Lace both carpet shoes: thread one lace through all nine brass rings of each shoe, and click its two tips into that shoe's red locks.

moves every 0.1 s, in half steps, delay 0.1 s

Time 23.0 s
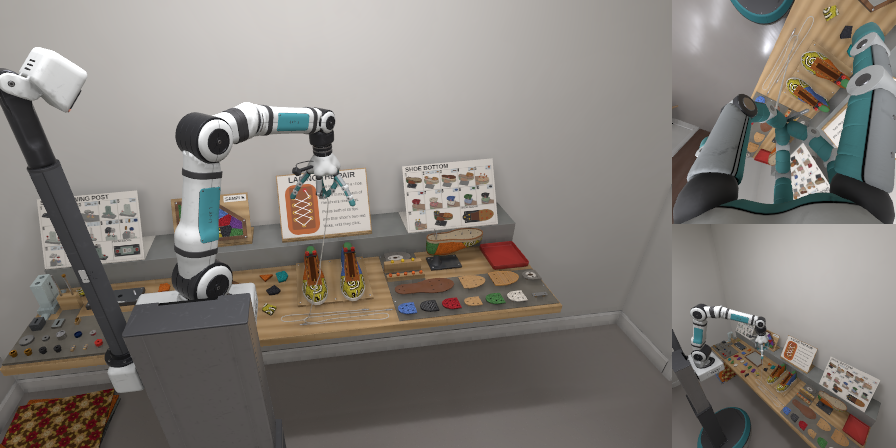C532 R488670560500600500531500595000t500490634i600467639m507508633r496502634l400467639e427588481

hold
hold
R502484499503500497500
R503468497509500495500
R506448498514500491500
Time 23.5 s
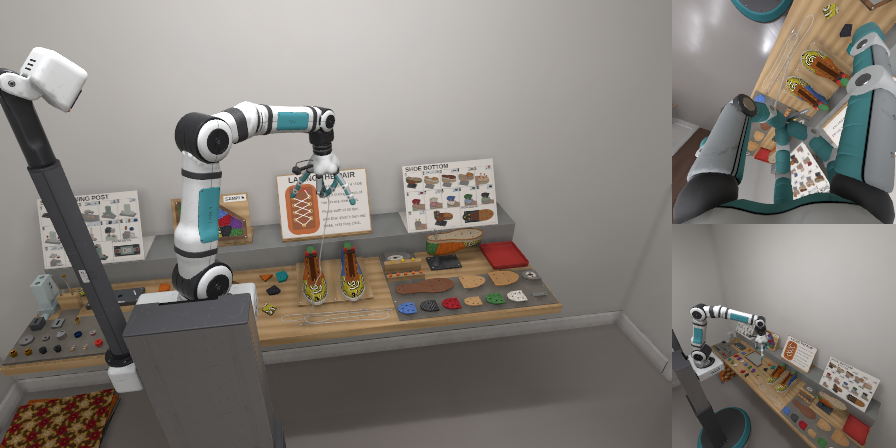C532 R489667561501600503530497595000t500490634i600467639m507508633r496502634l400467639e426587480

R507432496518502488500
R509414498523502484500
R512402498526502484500
R513396500527504483500
R513396500527504483500
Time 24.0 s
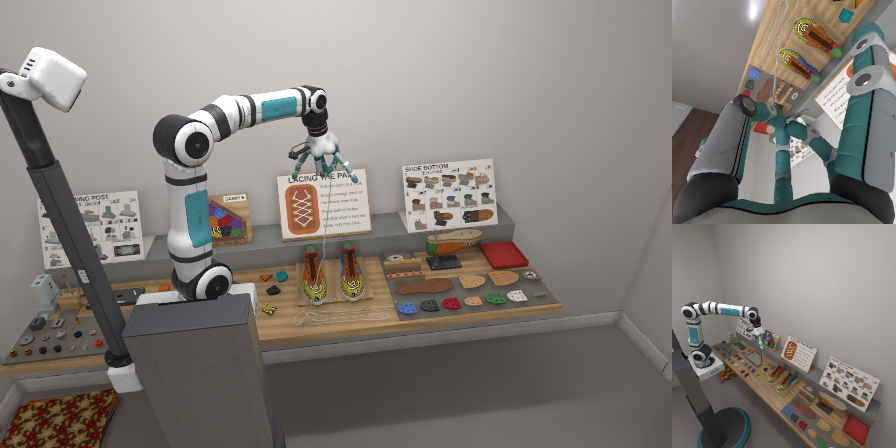C532 R492644561516596523531473591000t500490634i600467639m507508633r496502634l400467639e417585468

R511396501527504483500
R510396500527506485500
R510396500525506487500
R508396501524506488500
R508398501524508488500
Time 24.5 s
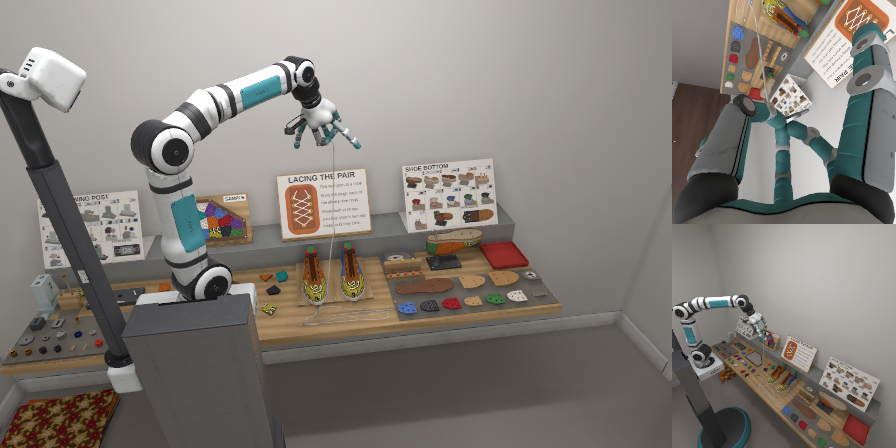C532 R495616562530585544529448580000t500490634i600467639m507508633r496502634l400467639e411585460

R508398501524508488500
R507396499524506491500
R507398499524508491500
R507400499524508491500
R506402501522508492500i499500501r503499498
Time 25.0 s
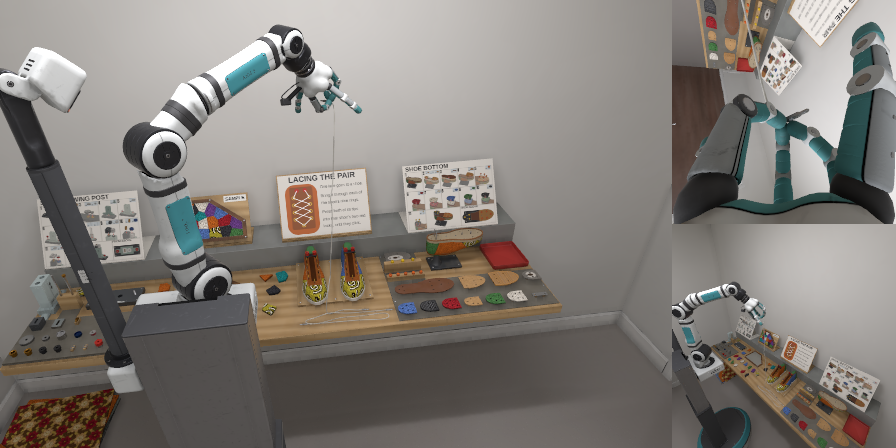C532 R497588562541571558529430565000t500490634i600467639m507508633r496502634l400467639e408585458

R506408501519508492500l501500501
R506418501518506493500i498501501
R503430500515504496500i499500500
R502440499513504497500i501500499l499500500
R502448499513504497500l498500499
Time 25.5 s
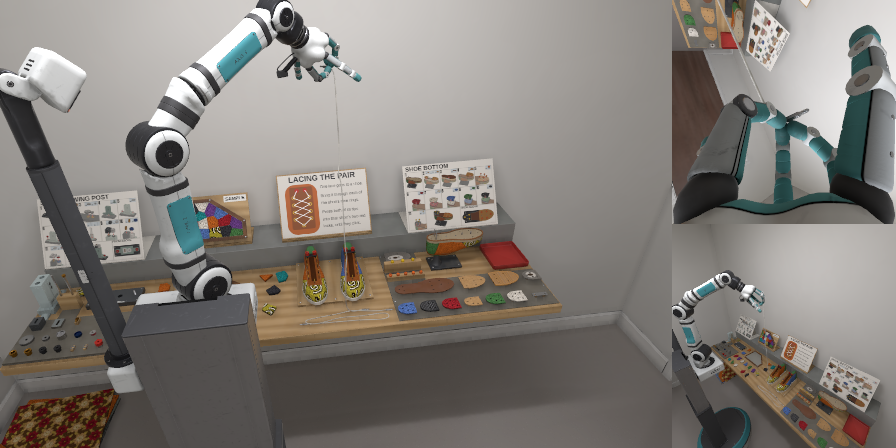C532 R498568563547560565529420553000t500490634i599468640m507508633r496502634l401467640e409585459

R502452499512504498500
R500454500510502500500i502499499
R500454500509502498500
R502454499510502497500
R500454500512504498500l499500499
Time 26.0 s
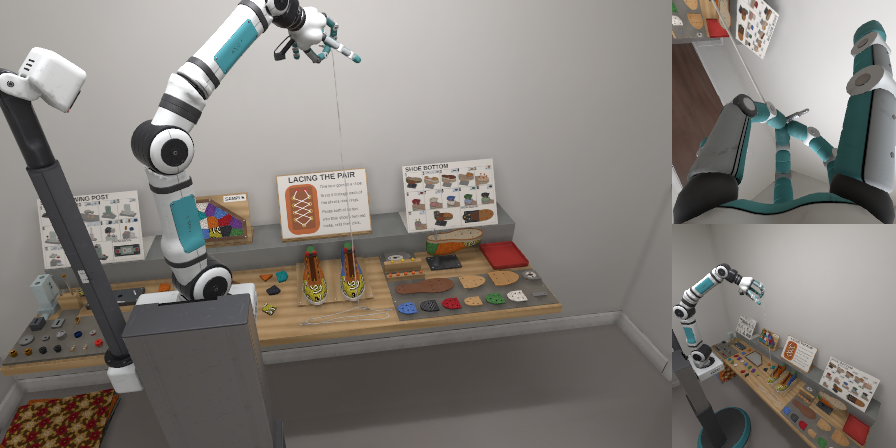C532 R498554563550552569529415544000t500490634i602467638m507508633r496502634l399467639e412585462

R500454500510504500500
R500454500509502498500
R502460499509502498500
R502468499507502499500
R502482499
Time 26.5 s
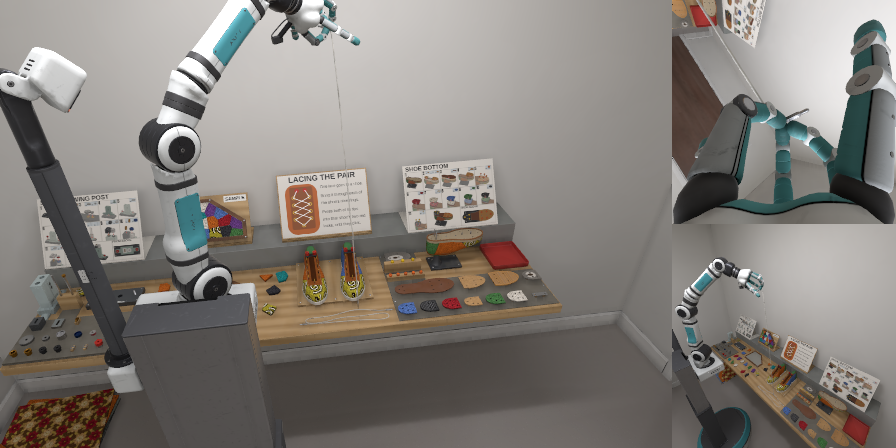C532 R498544563552546572529411536000t500490634i602467638m507508633r496502634l398467638e414585464

hold
R500498500502500499500
hold
hold
R502500499
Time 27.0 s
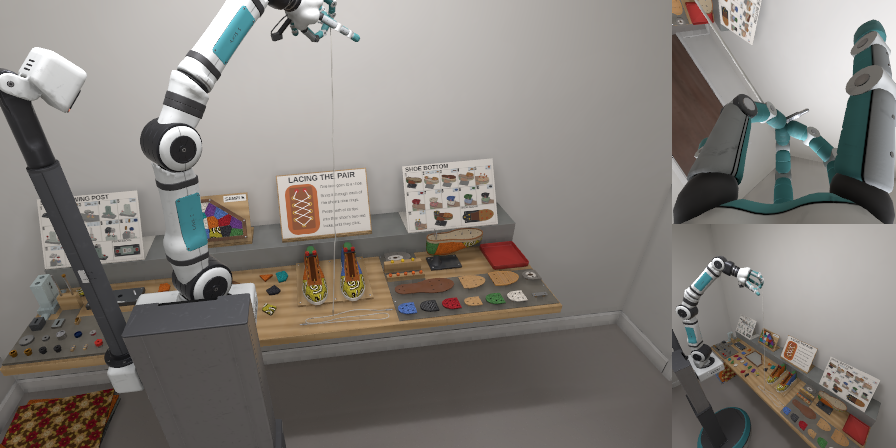C532 R498542563552545572528411535000t500490634i602467638m507508633r496502634l398467638e415585465

hold
hold
hold
hold
hold
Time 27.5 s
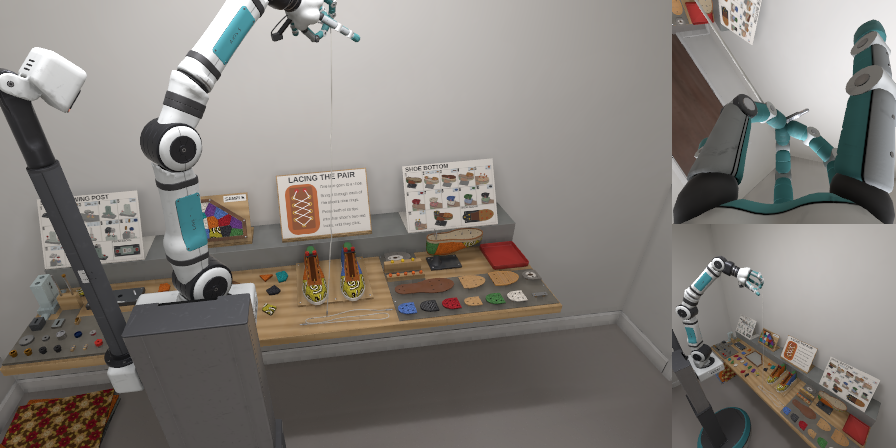C532 R498542563552545572528411535000t500490634i602467638m507508633r496502634l398467638e415585465

hold
hold
hold
hold
hold
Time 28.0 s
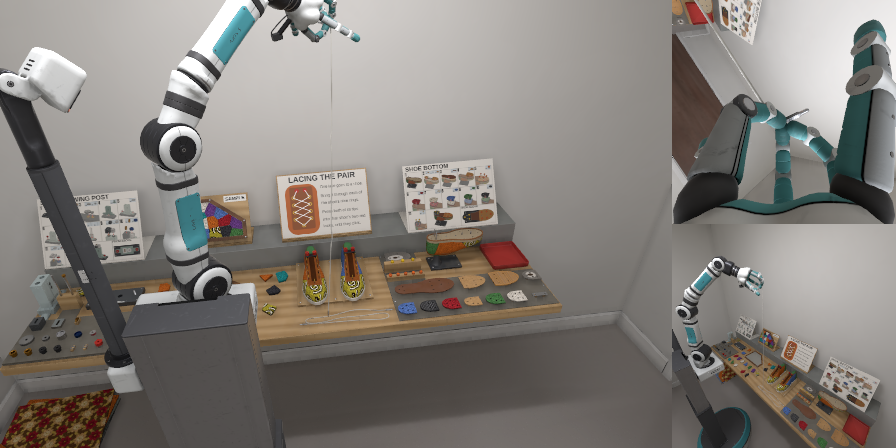C532 R498542563552545572528411535000t500490634i602467638m507508633r496502634l398467638e415585465

hold
hold
hold
hold
hold
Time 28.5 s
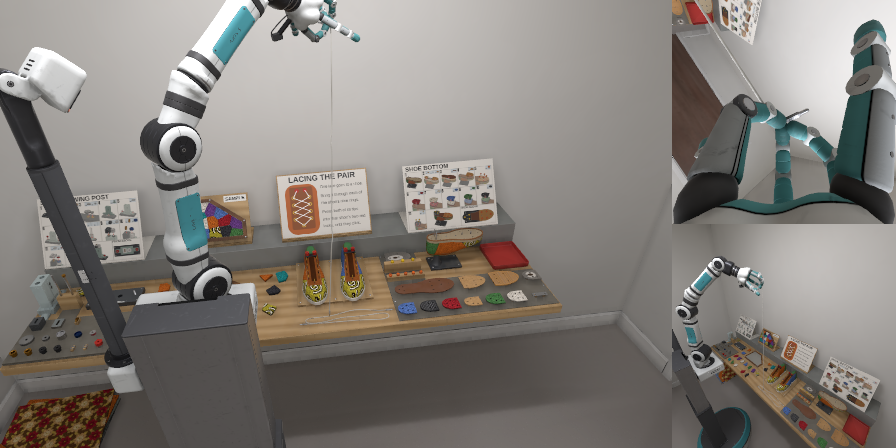C532 R498542563552545572528411535000t500490634i602467638m507508633r496502634l398467638e415585465

hold
hold
hold
hold
hold
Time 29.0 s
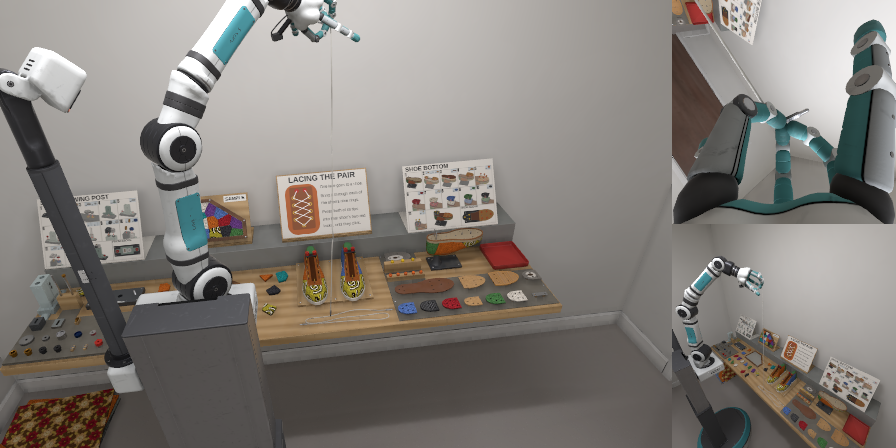C532 R498542563552545572528411535000t500490634i602467638m507508633r496502634l398467638e415585465

hold
hold
hold
hold
hold
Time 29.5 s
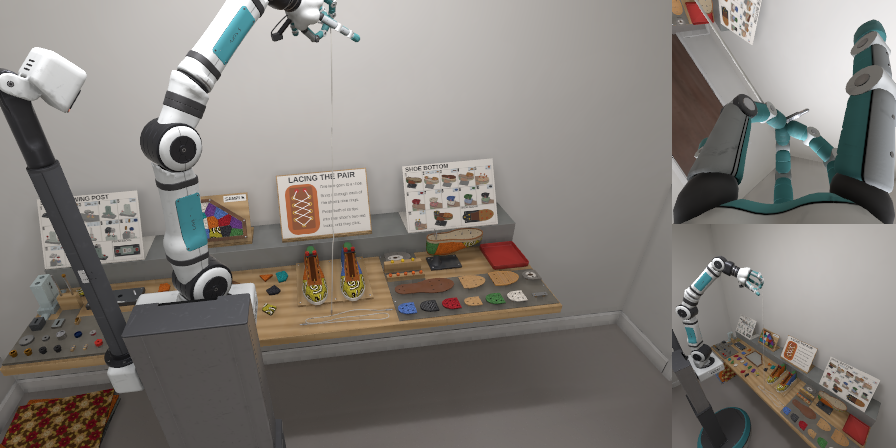C532 R498542563552545572528411535000t500490634i602467638m507508633r496502634l398467638e415585465

hold
hold
hold
hold
hold
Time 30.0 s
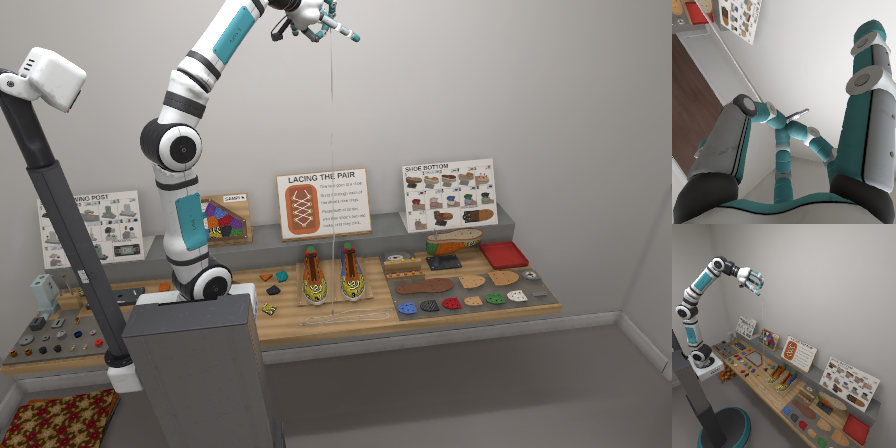C532 R498542563552545572528411535000t500490634i602467638m507508633r496502634l398467638e415585465

hold
hold
hold
hold
hold
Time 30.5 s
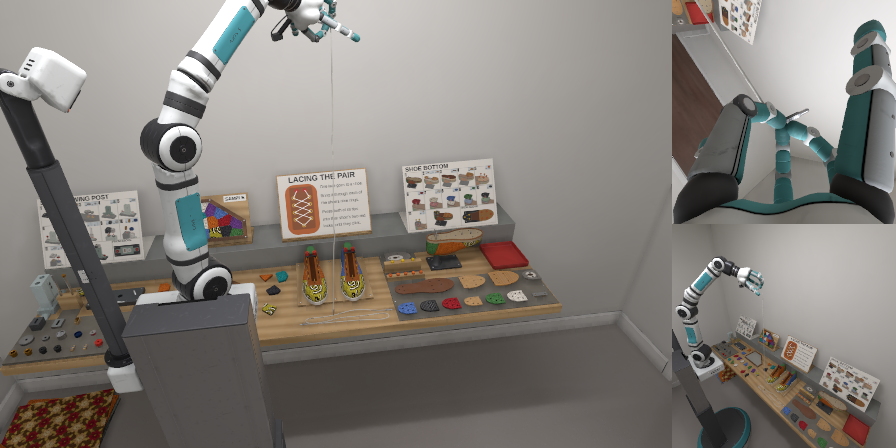C532 R498542563552545572528411535000t500490634i602467638m507508633r496502634l398467638e415585465

hold
hold
hold
hold
hold
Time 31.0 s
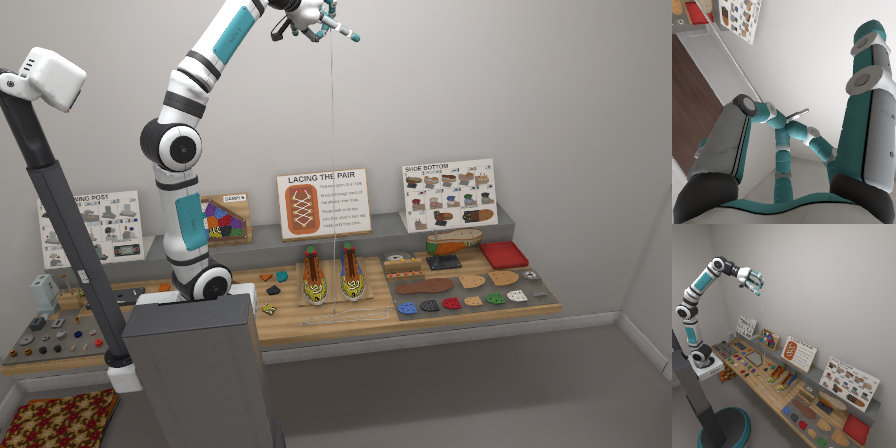C532 R498542563552545572528411535000t500490634i602467638m507508633r496502634l398467638e415585465

hold
hold
hold
hold
hold
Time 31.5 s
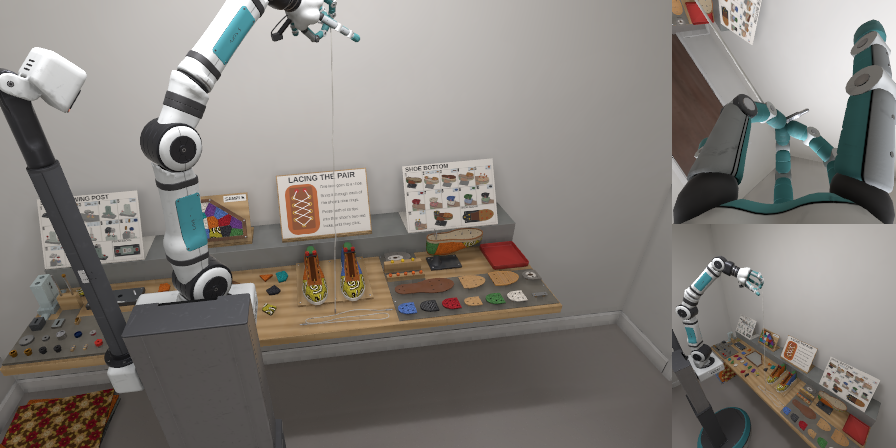C532 R498542563552545572528411535000t500490634i602467638m507508633r496502634l398467638e415585465

hold
hold
hold
hold
hold
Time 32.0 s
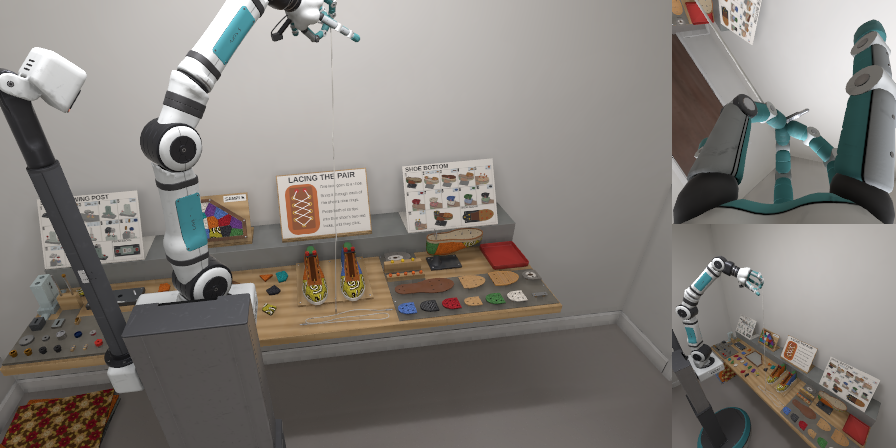C532 R498542563552545572528411535000t500490634i602467638m507508633r496502634l398467638e415585465

hold
hold
hold
hold
hold
